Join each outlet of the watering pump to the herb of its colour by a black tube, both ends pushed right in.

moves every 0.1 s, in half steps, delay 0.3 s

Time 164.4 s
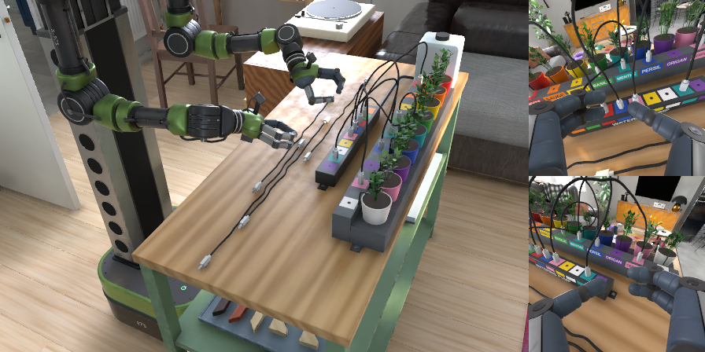C538 R508673506592537488498474404027t500478629i512521631m488521630e376650529 L544676567573544447432533434027t500522629i512479631m488478630e432650624

R480504491496502511500
hold
R496498499499500502500
hold
hold
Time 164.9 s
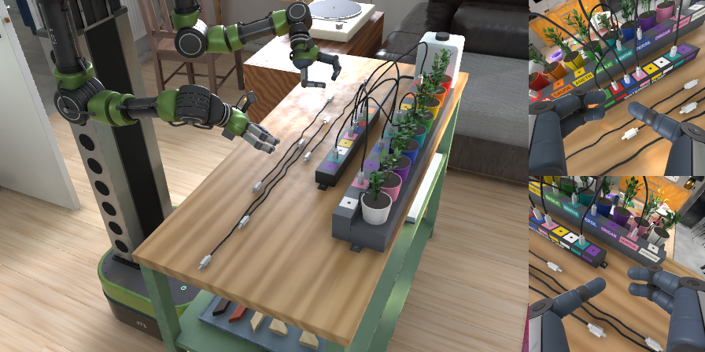C538 R498675502583553483503466406027t500478629i512521631m488521630e375650530 L541675580560553440420534451027t500522629i512479631m488478630e436650624

hold
B494505500
B484515500
B473526500
R495494513 B464534500
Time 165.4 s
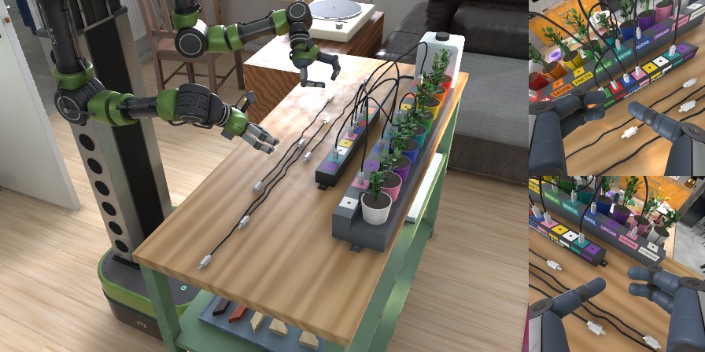C538 R498675502583554483503466406027t500478629i512521631m488521630e374650531 L541675581560554440420534451027t500522629i512479631m488478630e436650624

B458539500
B456541500
B458539500
B463535500
B471528500
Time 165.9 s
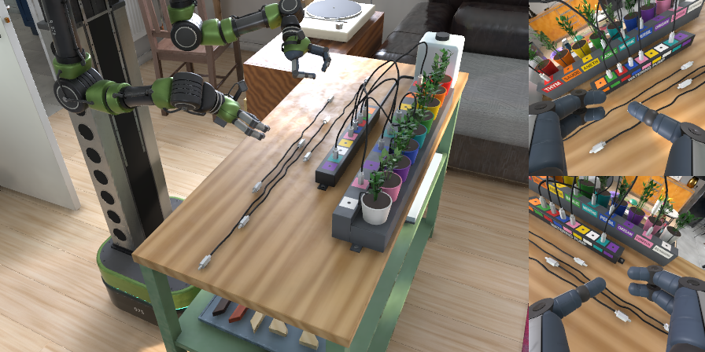C538 R491674524583553483503465406027t500478629i512521631m488521630e366650555 L533674603560553440420534451027t500522629i512479631m488478630e427650649

B480518500
B491508500
hold
hold
hold
